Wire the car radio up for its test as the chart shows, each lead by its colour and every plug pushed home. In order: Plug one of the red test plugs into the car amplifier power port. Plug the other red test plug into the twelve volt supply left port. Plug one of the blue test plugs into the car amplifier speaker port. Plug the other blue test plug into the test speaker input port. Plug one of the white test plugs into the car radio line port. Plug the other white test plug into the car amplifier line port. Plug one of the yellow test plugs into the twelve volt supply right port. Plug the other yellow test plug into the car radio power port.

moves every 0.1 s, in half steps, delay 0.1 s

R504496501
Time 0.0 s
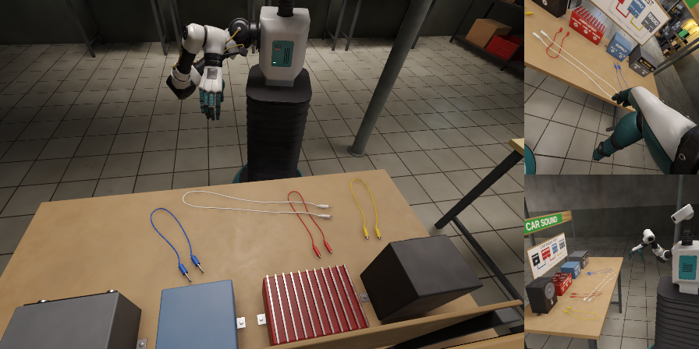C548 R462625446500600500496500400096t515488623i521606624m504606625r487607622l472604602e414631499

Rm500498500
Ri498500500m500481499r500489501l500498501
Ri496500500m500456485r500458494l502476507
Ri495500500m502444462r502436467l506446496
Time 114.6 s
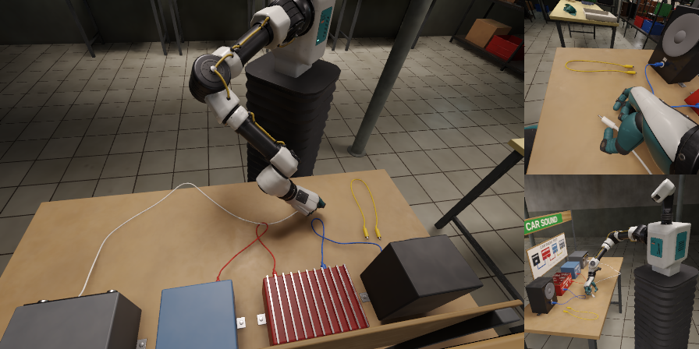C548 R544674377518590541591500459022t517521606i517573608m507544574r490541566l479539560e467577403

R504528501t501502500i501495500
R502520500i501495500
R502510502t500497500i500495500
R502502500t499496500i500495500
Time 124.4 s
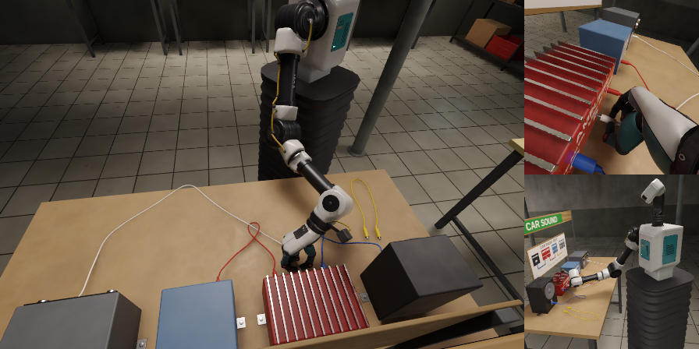C548 R530672317507590457401500484003t517532607i519553609m507546562r490543555l478542551e520628416

Rt501507495i503484487
R502492496t502510494i504483485
R502494496t502512492i504481483
Rt503514491i505479481
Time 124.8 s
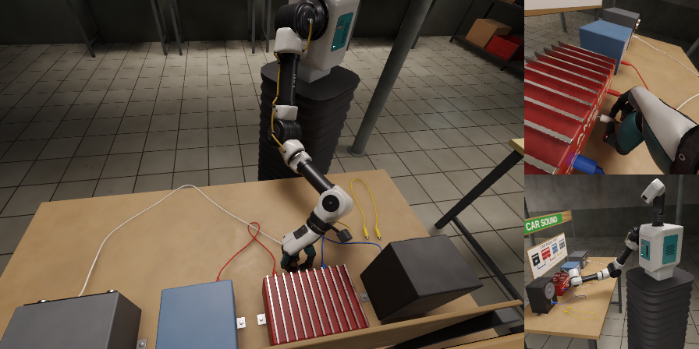C548 R529672316507590458401500484002t517532607i519553609m507546562r490543555l478542551e520627416

Rt503516489i505478479
hold
R502494496
R504492494i505478480
R506490490
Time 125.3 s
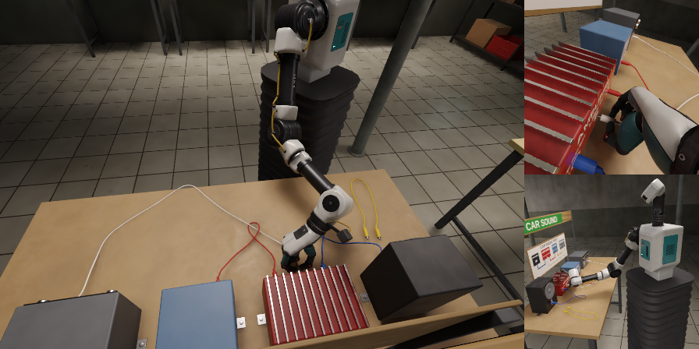C548 R529672316507590458401500484002t517533607i519553609m507546562r490543555l478542551e521627416

R508490488
R508492488
R508490486
R508490482
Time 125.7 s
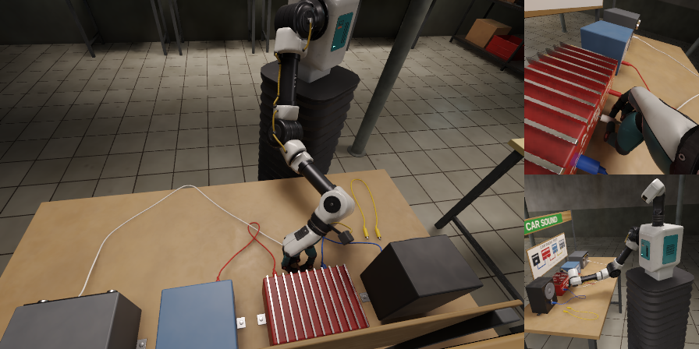C548 R530672316507590458401500484002t516533607i519553609m507546562r490543555l478542551e522627415

R508490482498500500500
R506488482
R508488482t504517488i505479483
R510490484
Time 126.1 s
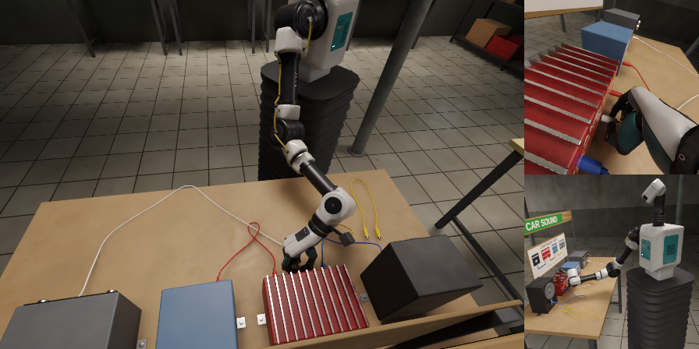C548 R530671315506591458401500484001t515533607i519553609m507546562r490543555l478542551e523626414

R510492484
hold
R508494484
hold
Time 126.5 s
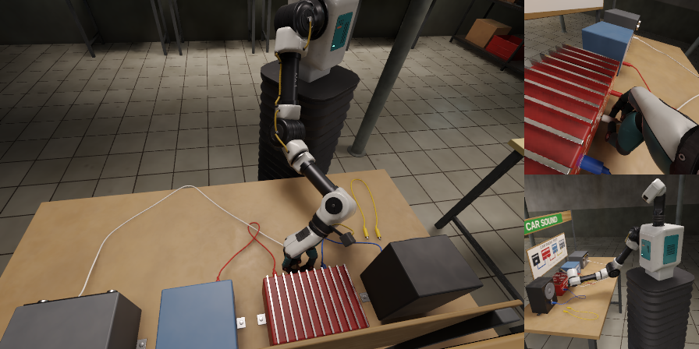C548 R530671314506590458401500484001t515534607i519554609m507546562r490543555l478542551e524626414

R504496490
hold
R502494490
R502494488
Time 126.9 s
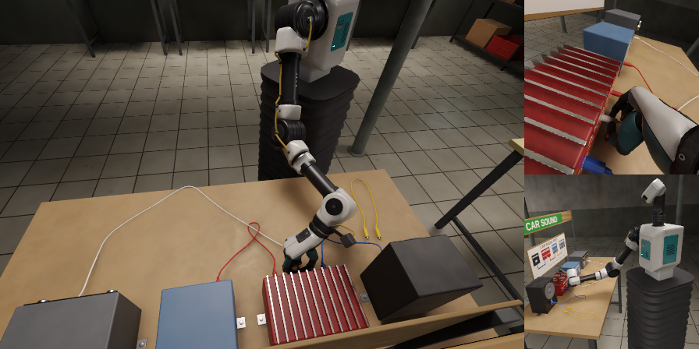C548 R531671314507590457401500484001t515534607i519554609m507546562r490543555l478542551e524626413

R502492488
hold
R502492492
R502494500
R502496504
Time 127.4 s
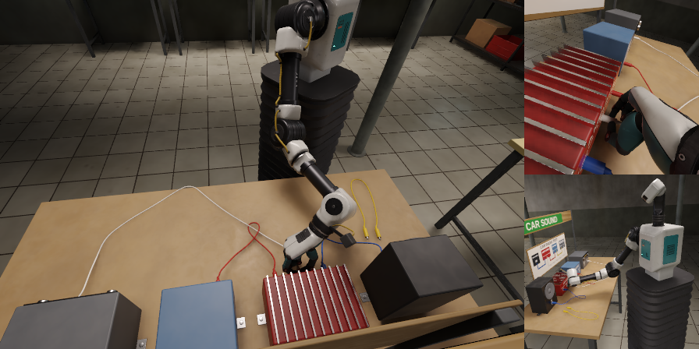C548 R530671314507590457401500484001t515534607i519554609m507546562r490543555l478542551e524626413

R502498506
R500498508
hold
Rt502512490i504481485
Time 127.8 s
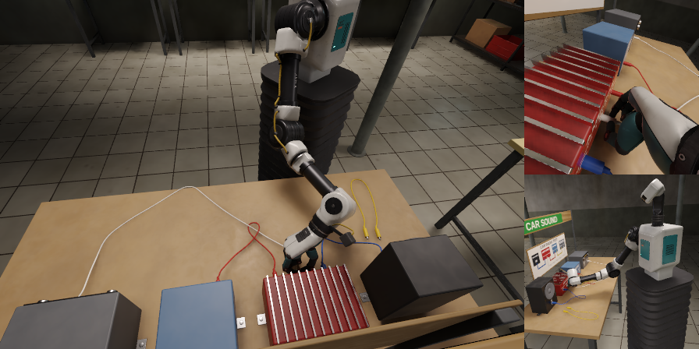C548 R530671314507590457401500484001t517534607i519554609m507546562r490543555l478542551e523626414

R500496504
Rt502514489i505480483
Ri504480484
Rt501510492i504483487
Rt501512491i504481486
Rt501511494i503484489
R500494504t500504498i501494497
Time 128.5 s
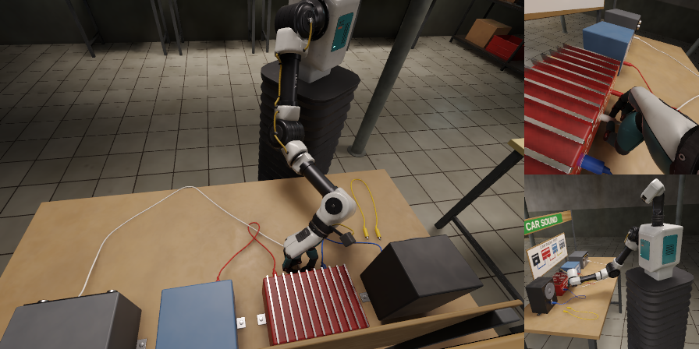C548 R531671314507590457401500484001t517534607i519554609m507546562r490543555l478542551e523626414

R500492504t500499500i500501500
Rt500497500i500503500
R500490504t500495499i500505499
R500482506t500490500i499514498m500499505r500498504l500499504
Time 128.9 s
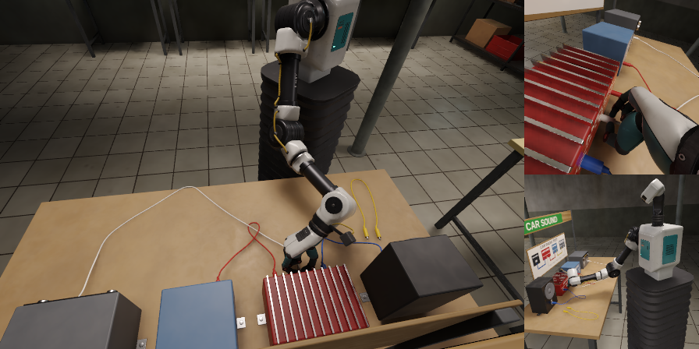C548 R530671315507590457401500484005t517531607i519556610m507546562r490543555l478542551e522626414

R500474510t500493500i499511498r500499504l500499503
R498466512t500500499i499506499m499498508r500498507l501498506
R498464512m499499507r500499504l500500503
R498474510r500500502l500500503
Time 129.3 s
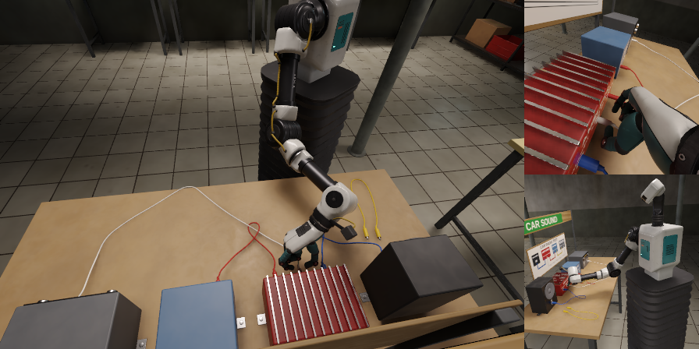C548 R530666316507590457401500484015t517525607i518567608m506544569r490541561l478540556e520627415

Rm500500503r500500502l500500502
Rm500500502
Rr500500502
Rr500500502l501500501
R502496502r500500502 B498502505
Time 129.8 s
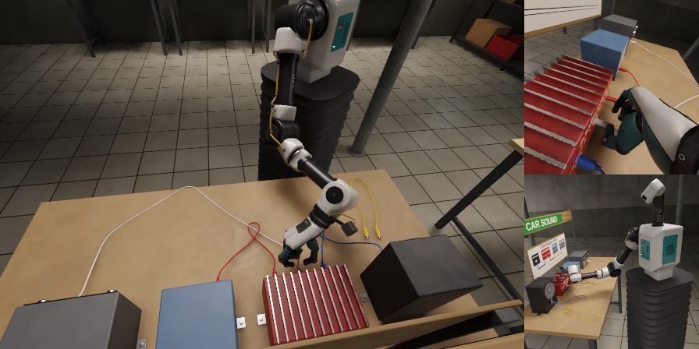C548 R530664317507590457401500484013t517528606i517567608m506543574r490541564l478540558e519627415

B492506519
Rl500499501 B485510536
B479514550
B477516555
